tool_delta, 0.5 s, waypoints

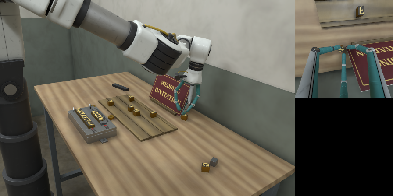R 180 485 989, -14 99 8, 6 -7 100, 26, tips 0 -20 200, 17 10 199, -17 10 199. Base. Camera 529, 1 40 92, 100 -3 0

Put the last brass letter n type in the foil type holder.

R497498524500500501501t500500500i500499500m500500500 B500500500
